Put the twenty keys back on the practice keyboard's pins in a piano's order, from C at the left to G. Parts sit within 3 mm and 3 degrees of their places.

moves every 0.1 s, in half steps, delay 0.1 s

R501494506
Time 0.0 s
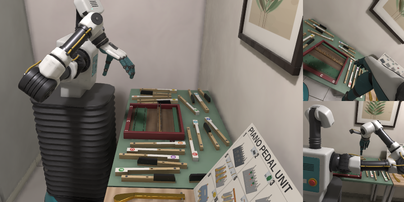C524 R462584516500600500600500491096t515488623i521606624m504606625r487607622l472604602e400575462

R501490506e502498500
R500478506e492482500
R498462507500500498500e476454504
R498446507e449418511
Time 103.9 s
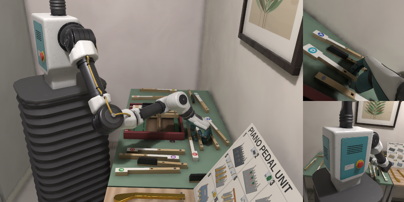C524 R554656504504600500600496495018t515531625i524563625m506563626r490540566l478539559e457610465

Rt500505500i500495500m500494499
Rt500500499i500495500m500499499
Rt501506498i499498499m500497498
Rt501513496i499497498m499495497r500500497l501500498
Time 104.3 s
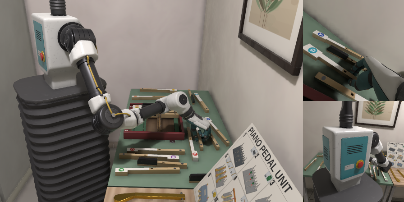C524 R554655504504600500600496495010t515534625i524558626m507558626r490540566l478539559e457610465

Rt502518494i498495497m499493497
R498492500t502516495r500500497l501500497
R498482500i499493498r500500497
R498462500l501500498
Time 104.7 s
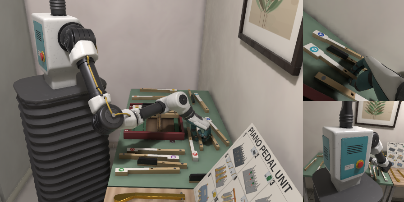C524 R554656504504600500600496495008t515536624i523559625m506558625r490540563l479540557e457610464

R499438502r500500497l500500498
R499424502
R499428502r500501497l500500498
R499448502
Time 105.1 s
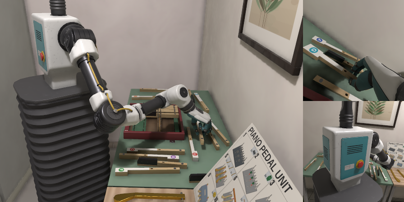C524 R554646504504600500600496495008t515536624i524558625m506558625r490540560l479540555e460603459

R499472502t501514495r500501498l501501498
hold
hold
Rr500501499l500501499
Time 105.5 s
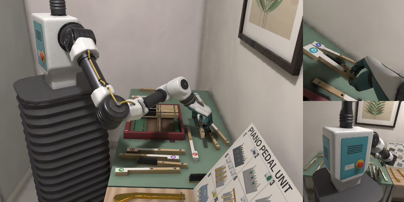C524 R553640504504600500600496495008t515536624i524558625m506558625r490541558l479540552e463597455

R500494502500498500500
R500484506500496500500
R497472513500490500500r499501499l500501499
R492464533500474500500
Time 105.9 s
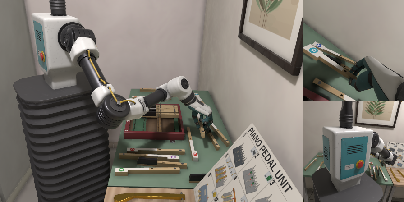C524 R554638504504600500600496497008t515536624i524558625m506558625r490542557l479541552e463596454

R486462553500458500500
R477474572498440500500
R469486584500430500500
R461496590500424498500
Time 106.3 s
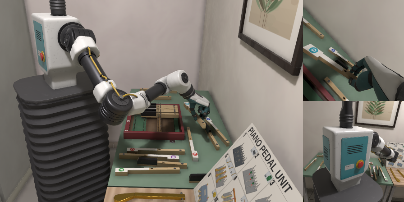C524 R551633515504600500596496527008t515536624i524558625m506558625r490542556l478542551e466591452

R452498590500422498500
R444498588500422498500
R435496586500422500500
R427496586500420500500
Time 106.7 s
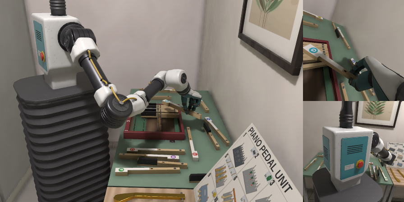C524 R541633531504600502571496571008t515536624i524558625m506558625r490542556l478542551e466597457

R420498584500422500500
R413498582502422500500
R412500576502426500500
R424512560500440500500
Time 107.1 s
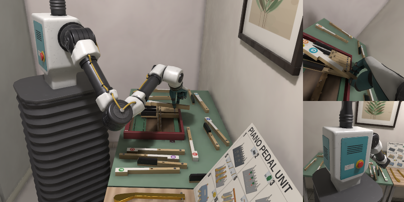C524 R526633547503600504526495596008t515536624i524558625m506558625r490542556l478542551e465607467

R443526543500458500500
R465530525500476500500
R484524510
R495512503
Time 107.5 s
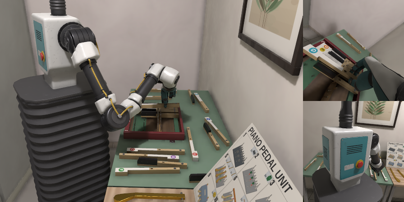C524 R516638555503600505500495600008t515536624i524558625m506558625r490542556l478542551e461616478

hold
R499498502500498500500
R498496500t500514495i498492497r500501500
hold
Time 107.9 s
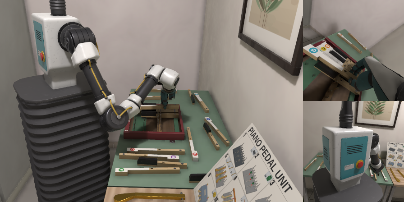C524 R516639555503600505500495600008t515536624i524558625m506558625r490543556l478542551e460617480

hold
hold
R499500502496504501500
R497502505494508501500
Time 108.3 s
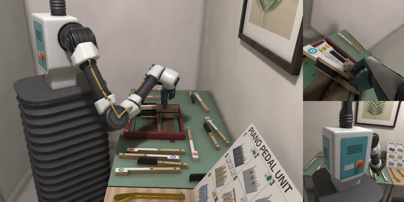C524 R516639555503600505499495600008t514535624i523558625m506558625r490543556l478542551e460617479

R497502505
R497502505
R499506502
R498510500500500498500
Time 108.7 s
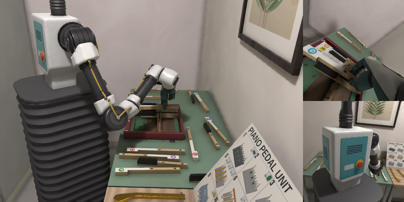C524 R516640555502600503503497600008t514535624i523558625m506558625r490543556l478542551e459619482

R498510500
R496508501501500496500
R496506501500500494500
R496506501500500492500
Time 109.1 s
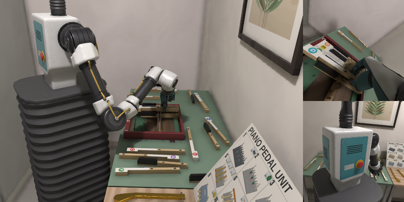C524 R516642555504600503503497600008t514536624i523558625m506558625r490543556l478542551e458620483

hold
R496502501499500496500
R496502501499500496500
R496506501499500494500t501515495m500494498
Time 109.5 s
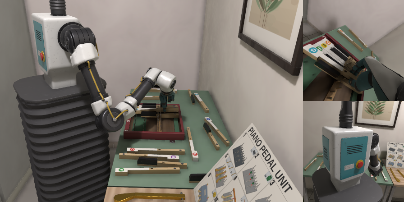C524 R516644555508600503503497600008t514536624i523558625m506558625r490543556l478542551e455621483

hold
hold
hold
hold
hold
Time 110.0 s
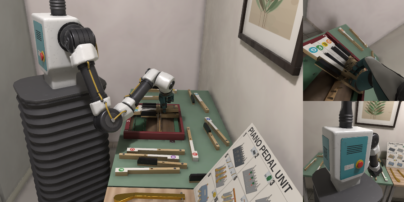C524 R515645555510600502503497600008t514536624i523558625m506558626r490543556l478542551e454622484

Rt501507498i499496499m500497499
Rt499500500i500499500m500499500
Rt500498500i500502500m500502500
Rt500496500i500504500m500504500
hold
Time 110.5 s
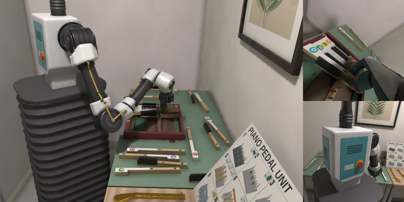C524 R515645555510600502503497600011t514534625i524559626m507559626r490543556l478542551e454622484

Rt500498500i500502500m500503500
Rm500501500r500500503l500500503
Rr500498506l501498505
Rt501500500r501496505l501497506
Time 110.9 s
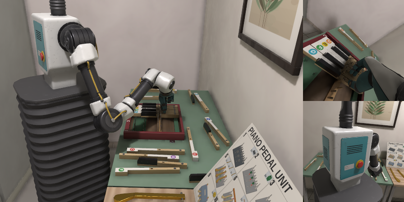C524 R515644555510600502503497600017t514531624i523562626m507563626r490543557l478542551e454622484

Rm500499499r500498505l500499503
R499490502r500499504l500500502
R499476502r500501503l500499502
R503460497500504500500t500498500i500502500m500502500r500500502l501499503
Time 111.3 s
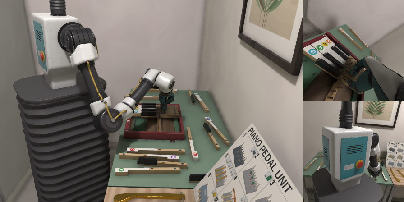C524 R515644555510600502503497600016t515531624i523562626m507562625r490540564l478540557e454622484

R510452489500510500500l500500501
R528460472500524500500t500499500i500501500l500500501
R551478450502540501500
R575492428503556503500
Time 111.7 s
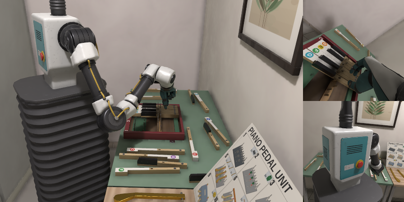C524 R518637553510600502510497599020t515530624i524564626m507564625r490540566l478539559e459617478

R591496411503568505500
R597498403503576503500
R599498403503578503500
R599498403503578503500
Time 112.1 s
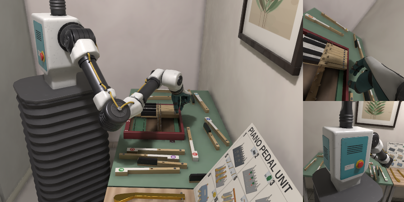C524 R534636537507600500550497587019t515530624i523564625m507564625r490540566l478539560e464601460

R601496402505578503500
R601500402504578501500
R599506403504576499500
R587524412502570500500t500504499i500498499m500499499
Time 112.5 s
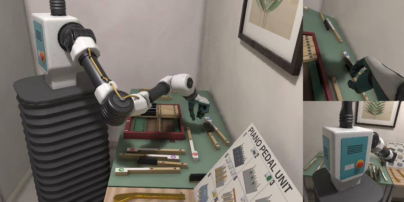C524 R553636518504600500586496551019t515530624i523564625m507564625r490540566l478539560e467593455

R569546429502556500500t501508498i500496499m500497499r500501498l501500498
R546556453502540500500t500503500i500499500m500499500r500501500l501500500
R523546478500522500500t500504499i500498500m500498500r500500499l500500499
R507526494t500496501i500501501m500500501r500500501l500500501
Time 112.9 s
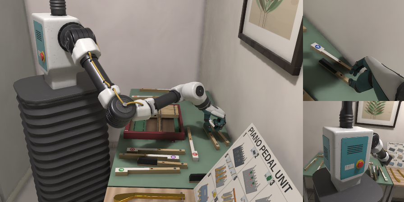C524 R568643503504600501599496515012t515535623i524561625m507562624r490541565l479539559e469601463

R498510500
Rt500496501i500501500r500500501
hold
hold
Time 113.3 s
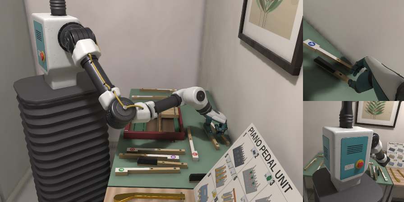C524 R569647502504600501599496511015t515532624i524562626m507562625r490541566l479539559e468604466

hold
R498504500t500498500i500502500m500502500
R498514500
R498526500
R498530500
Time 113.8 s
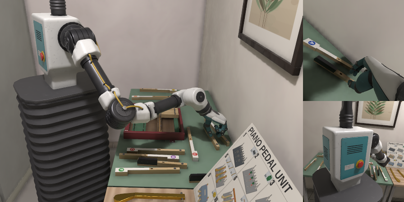C524 R569648502504600500599496511019t515530624i524564625m507564625r490540566l479539560e468605467

R498530500
R498522500
R498514500
R498506500
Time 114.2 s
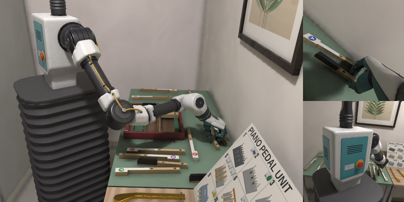C524 R569654502504600501599496511020t515530624i524564625m507564625r490540566l479539560e467608470

hold
hold
hold
Rt500505500i500496500m500495500
hold
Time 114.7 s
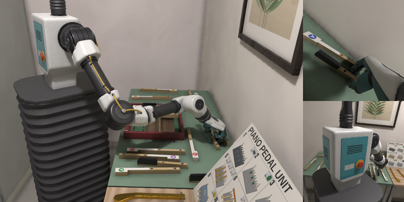C524 R569656502504600501599496511019t515530624i524564625m507564625r490540566l479539560e467608470

Rt500505500i500496500m500494500
Rt500504500i500495500m500494500
Rt500499500m500499500
Ri500495500
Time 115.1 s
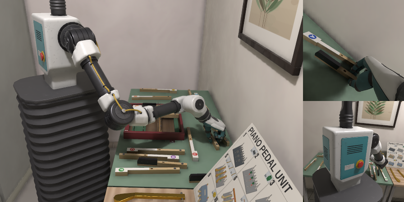C524 R569656502504600501599496511010t515534625i524559626m507558626r490540566l479539560e467608470

Rt500507498i500499499m499496498
Rt501514496i499497498m499493497r500500497l500500498
Rt502518495i499496498m499492497l501500497
Ri499494498r500500497
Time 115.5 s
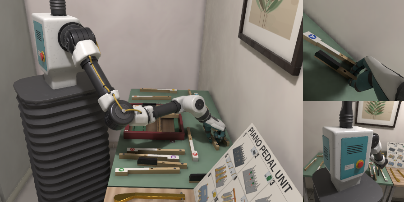C524 R569656502504600501599496511008t515535624i524558625m506557625r490540564l479539558e467608470

R498492500t501515495r500500497l501501497
R498482500t501514495m500491496r500500497
R499462502r500500497l500500498
R499438502r500500497l500500498
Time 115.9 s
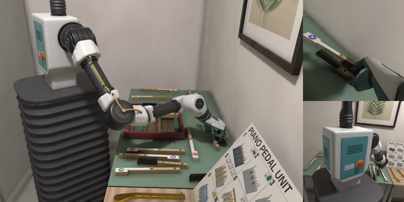C524 R569654502504600501599496511008t515535624i524558625m506557626r490540561l479540555e467608470

R498426500
R498428500m499492496r500501498l500501498
R498446500500500502500
R499470502
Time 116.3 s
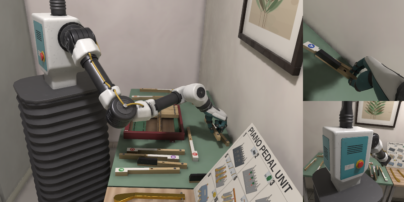C524 R569643502505600500599495511008t515535624i524558625m506557626r490540558l479540553e469602464

Rr499501499l500501499
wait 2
Rr500501499
R498496500
R498496499
hold
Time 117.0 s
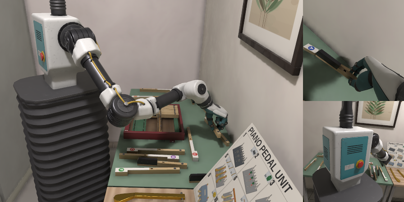C524 R569640502504600501599496511008t515535624i524558625m506557625r490542556l478542551e470600463

hold
hold
R497482505498496500500
R493468512498490500500
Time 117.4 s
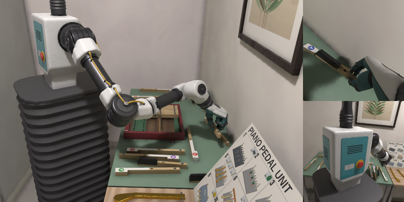C524 R569640501503600501599496511008t515535624i524558625m506557625r490542556l478542551e470599463

R484458529500476498500
R474462544500460498500
R462474561498444499500
R450488570498436500500
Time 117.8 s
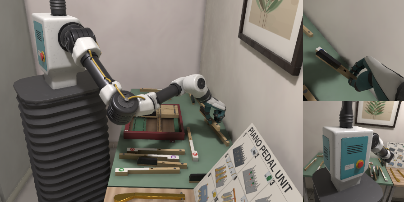C524 R566633507504600500595496530008t515535624i524558625m506557625r490542556l478542551e471595459

R440496575498432500500
R432498575500430500500
R423498573500430498500
R415498573500430498500
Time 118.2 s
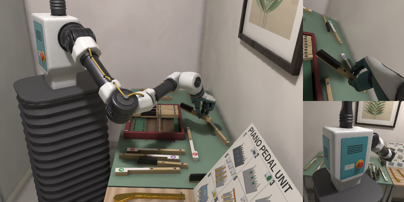C524 R555633521504600501573496568008t515535624i524558625m506557625r490542556l478542551e471592457

R408498570500432500500
R401498572500430500500
R394498570500430500500
R393500568500434500500
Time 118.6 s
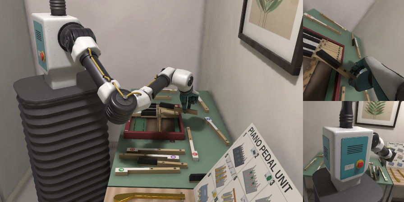C524 R537633534505600502535496594008t515535624i524558625m506557625r490542556l478542551e470592456

R406510554500446500500
R426522541500458500500
R454528524500474500500
R479524514
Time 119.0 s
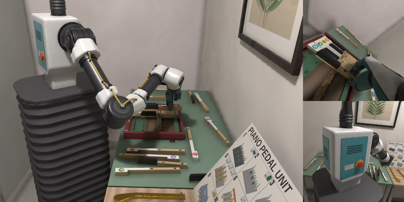C524 R521636544505600504502496600008t515535624i524558625m506557625r490542556l478542551e467601461

R493514504
hold
Rt500514495i498493497r500501499
hold
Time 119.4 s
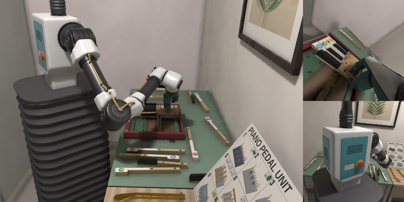C524 R519639545505600504499496600008t515535624i524558625m506557625r490542556l478542551e464605464

hold
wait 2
R501498504
hold
hold
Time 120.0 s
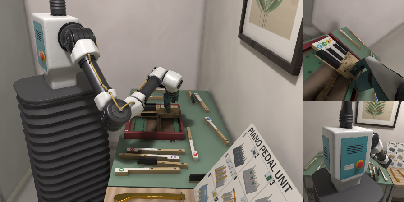C524 R519639545505600504499496600008t515535624i523558625m506557625r490543556l478542551e464605464

hold
R497498505500500498500
R497500505
R497504505
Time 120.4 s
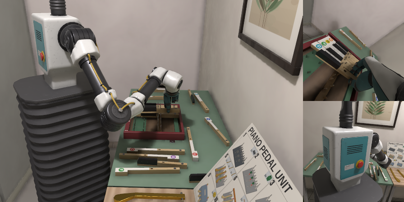C524 R519639545505600504499496600008t515535624i523558625m506557625r490543556l478542551e464606464

R499506502500500498500
R499508502
R499508502
R499510502500500498500
